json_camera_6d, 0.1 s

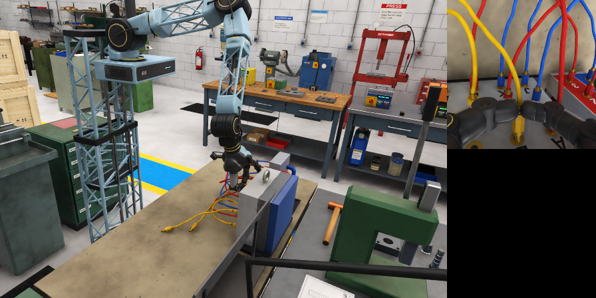R 78 138 1153, 25 78 57, 43 -62 66, 0, tips 0 -15 159, 30 94 177, 0 8 162, -30 94 176. Base. Camera 746, 5 -92 -40
{"arm": {"position": [0.078, 0.138, 1.153], "rotation": [-0.870, -0.076, 0.488, 0.425, -0.617, 0.662], "gripper": 0.000, "thumb": [0.000, -0.015, 0.159], "index": [0.030, 0.094, 0.177], "middle": [0.000, 0.008, 0.162], "ring": [-0.030, 0.094, 0.176]}, "base": [0.000, 0.000, 0.000]}

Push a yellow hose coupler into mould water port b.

{"arm": {"position": [0.081, 0.135, 1.149], "rotation": [-0.869, -0.074, 0.489, 0.424, -0.617, 0.662], "gripper": 0.000, "thumb": [0.000, -0.006, 0.154], "index": [0.030, 0.094, 0.177], "middle": [0.000, -0.005, 0.153], "ring": [-0.030, 0.094, 0.176]}, "base": [0.000, 0.000, 0.000]}
